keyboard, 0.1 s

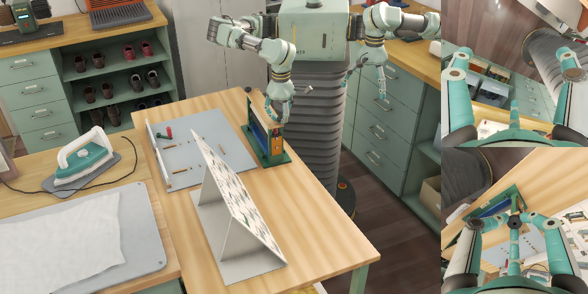R 140 782 1209, 0 100 1, -73 0 -69, 23, tips 0 -20 147, 17 9 146, -16 9 146. L 451 721 1282, 0 100 0, -97 0 23, 142, tips 0 82 147, 71 -41 147, -71 -41 147. Base. Camera 1875, -5 59 80, 100 9 0

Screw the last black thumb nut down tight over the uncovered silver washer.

R> a1 e12 x15 index -2 0 -1 middle 1 -1 -1
